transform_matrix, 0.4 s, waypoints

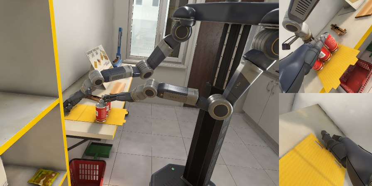R 587 -452 839, -2 -5 -100, 85 -52 1, 0, tips 64 96 79, 23 80 105, 5 85 111, -13 79 106, -32 69 91. L 411 -265 899, 10 -24 -97, -37 89 -26, 29, tips 55 -104 74, 27 -144 97, 4 -153 102, -18 -145 97, -39 -120 88. Camera 870 406 1348, -60 -70 -39, -78 62 9
right matrix: 0.524 0.851 -0.021 0.587 0.850 -0.525 -0.049 -0.452 -0.053 0.008 -0.999 0.839; gripper: 0.000; thumb: 0.064 0.096 0.079; index: 0.023 0.080 0.105; middle: 0.005 0.085 0.111; ring: -0.013 0.079 0.106; little: -0.032 0.069 0.091
left matrix: -0.922 -0.374 0.104 0.411 -0.388 0.890 -0.240 -0.265 -0.003 -0.262 -0.965 0.899; gripper: 0.029; thumb: 0.055 -0.104 0.074; index: 0.027 -0.144 0.097; middle: 0.004 -0.153 0.102; ring: -0.018 -0.145 0.097; little: -0.039 -0.120 0.088

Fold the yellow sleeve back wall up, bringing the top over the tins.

right matrix: 0.524 0.851 -0.025 0.584 0.850 -0.525 -0.047 -0.449 -0.053 0.004 -0.999 0.843; index: 0.023 0.081 0.105; middle: 0.005 0.082 0.111
left matrix: -0.918 -0.383 0.100 0.410 -0.396 0.887 -0.240 -0.262 0.004 -0.259 -0.966 0.880; gripper: 0.030; thumb: 0.056 -0.104 0.075; middle: 0.005 -0.153 0.102; ring: -0.018 -0.145 0.098; little: -0.040 -0.123 0.085
